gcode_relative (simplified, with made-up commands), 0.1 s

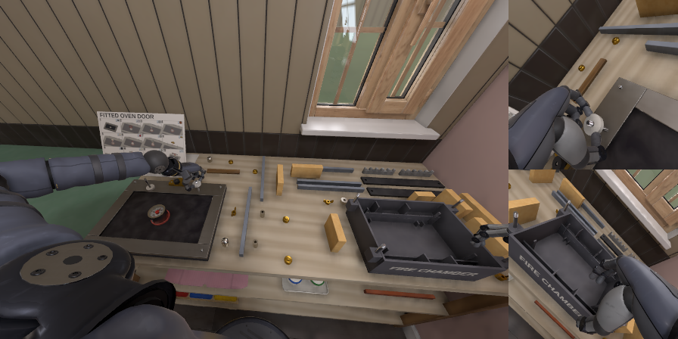R 508 -401 185, 0 0 -100, 82 57 0, 63, tips 15 8 124, 23 86 126, 6 86 125, -10 40 66, -21 39 60. L 457 469 69, 0 0 -100, -100 4 0, 16, tips 17 -25 106, 18 -67 108, 6 -45 62, -10 -43 56, -22 -42 51. Base. Head 26 42. Camera 125 37 598, 67 33 -67, 44 -90 0

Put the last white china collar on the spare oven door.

T1 G91 G1 X0.0 Y0.0 Z0.0 A0.0 B0.0 C0.0 S63.3
T2 G91 G1 X0.2 Y-0.1 Z-1.9 A0.0 B0.0 C0.0 S0.7
